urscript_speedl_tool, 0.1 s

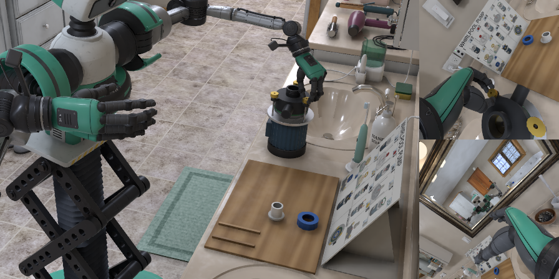R -127 492 964, 74 4 67, 67 -6 -74, 96, tips 15 -12 123, 21 106 124, 4 106 125, -13 107 122, -28 104 102. L 340 851 1704, 1 100 1, -65 0 76, 16, tips 13 -32 124, 24 -64 126, 6 -61 124, -10 -43 56, -22 -42 51. Base. Camera 1077, 2 51 86, 100 -4 0

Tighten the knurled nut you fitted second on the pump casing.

speedl(in_tool([0.000, 0.000, 0.000, 0.00, 0.00, 0.00]), a=5) # right
rq_move(0) # right
set_thumb([0.000, 0.000, 0.000]) # right
set_index([0.000, 0.000, 0.000]) # right
set_middle([0.000, 0.000, 0.000]) # right
set_ring([0.000, 0.000, 0.000]) # right
set_little([0.000, 0.000, 0.000]) # right
speedl(in_tool([0.000, 0.000, 0.000, 0.00, 0.00, 0.00]), a=5) # left
rq_move(253) # left
set_thumb([0.000, 0.000, 0.000]) # left
set_index([0.000, 0.000, 0.000]) # left
set_middle([0.000, 0.000, 0.000]) # left
set_ring([0.000, 0.000, 0.000]) # left
set_little([0.000, 0.000, 0.000]) # left
set_base([0.000, 0.000, 0.00])
